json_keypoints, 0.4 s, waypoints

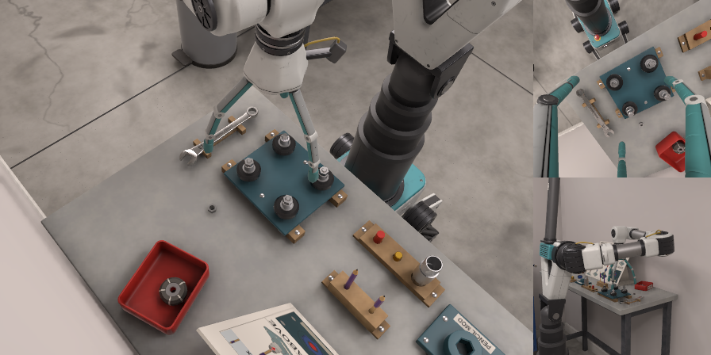R 409 -8 91, 0 0 -100, 82 57 0, 175, tips 0 -97 199, 83 48 199, -83 47 199. Camera 720 312 705, -36 -37 -86, -77 63 6
{"arm": {"points": [409.0, -7.9, 211.2, 329.1, -63.7, 91.2, 489.3, 47.3, 91.2], "thumb": [0.0, -96.6, 199.5], "index": [82.8, 48.1, 199.5], "middle": [-82.6, 47.5, 199.1]}}

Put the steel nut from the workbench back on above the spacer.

{"arm": {"points": [414.0, -10.7, 224.2, 343.2, -41.2, 97.9, 501.0, 28.4, 111.1], "thumb": [0.0, -82.6, 199.6], "index": [71.4, 41.2, 199.6], "middle": [-70.2, 40.9, 199.3]}}
